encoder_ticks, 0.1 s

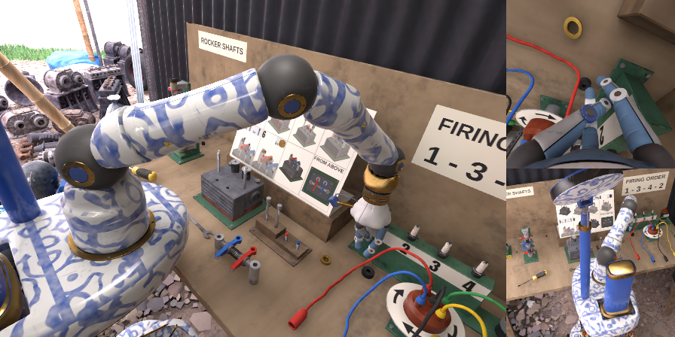R joints 43 60 20 71 -30 54 -5, 535 -330 62, -6 -10 -99, 99 -16 -5, 30, tips 0 34 130, 13 13 155, -15 8 155. Torso joints 587. Base. Camera -39 -470 609, 61 58 -54, 72 -69 7
2540,2734,2276,2860,1706,2661,1987,30,0,34,130,13,13,155,-15,8,155,587,0,0,2048

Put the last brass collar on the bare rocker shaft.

2527,2766,2265,2808,1678,2703,1930,30,0,34,130,13,13,155,-15,8,155,587,0,0,2048
